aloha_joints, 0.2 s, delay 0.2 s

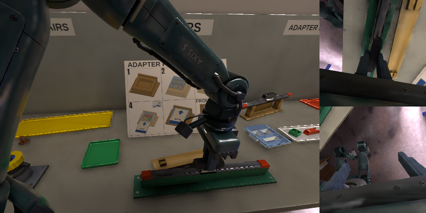R joints 10 132 22 115 -38 97 -147, 284 -304 260, 0 0 -100, 0 -100 0, 110. L joints 147 0 -140 104 -26 50 172, 394 21 77, 1 -2 -100, 86 50 0, 17. Torso joints 249. Base. Head 24 29. Camera 111 37 384, 80 36 -48, 41 -91 0
[2.559, -0.003, -2.446, 1.820, -0.457, 0.880, 3.004, 0.16, 0.178, 2.299, 0.385, 2.010, -0.667, 1.691, -2.561, 1.00, 0.249, 0.000, 0.000, 0.000, 0.420, 0.508]

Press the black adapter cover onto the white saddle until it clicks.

[2.565, 0.000, -2.446, 1.826, -0.458, 0.875, 3.006, 0.29, 0.178, 2.299, 0.386, 2.008, -0.666, 1.692, -2.561, 1.00, 0.249, 0.000, 0.000, 0.000, 0.421, 0.508]
